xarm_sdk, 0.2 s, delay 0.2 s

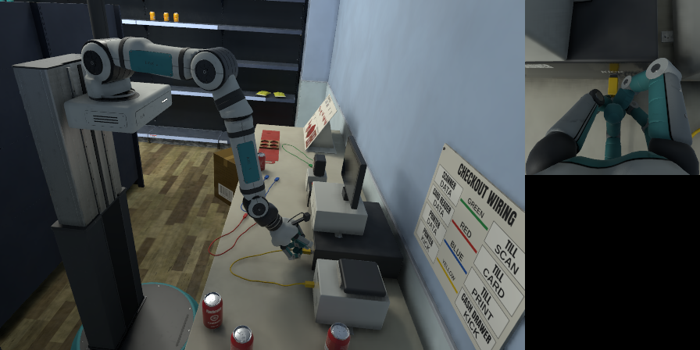R 694 -98 40, 65 14 -75, -58 -55 -60, 17, tips 0 17 119, 19 -10 106, 4 9 134, 14 -18 88, -8 -2 134. Base. Camera 604 -949 760, -6 88 -46, 99 10 5
arm.set_servo_cartesian([694.4, -98.1, 39.8, -141.4, -16.1, -59.0])
arm.set_gripper_position(91)
arm.move_thumb(0.0, 17.4, 119.4)
arm.move_index(18.9, -10.2, 106.1)
arm.move_middle(4.0, 8.8, 134.2)
arm.move_ring(13.9, -17.5, 87.8)
arm.move_little(-8.5, -1.5, 133.8)
base.move(0.0, 0.0, 0.0)

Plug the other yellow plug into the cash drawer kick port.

arm.set_servo_cartesian([707.9, -97.9, 44.9, -136.9, -18.5, -60.4])
arm.set_gripper_position(73)
arm.move_thumb(0.0, 19.4, 117.9)
arm.move_index(18.9, -10.2, 105.4)
arm.move_middle(-3.5, -2.1, 124.5)
arm.move_ring(12.7, -16.8, 93.4)
arm.move_little(3.3, 2.9, 123.6)
base.move(0.2, 0.0, 0.0)
